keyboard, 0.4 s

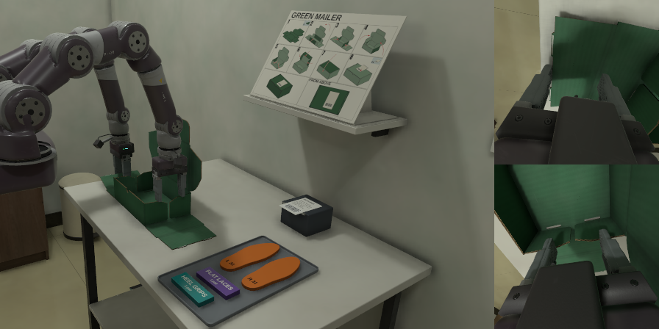R -208 545 1230, 1 100 0, 81 -1 58, 68. L -433 596 1515, 4 100 -3, 60 -5 -80, 72. Base. Camera 632, 2 33 94, 100 -5 0

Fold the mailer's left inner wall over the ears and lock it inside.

L> d5 r17 s7 x2
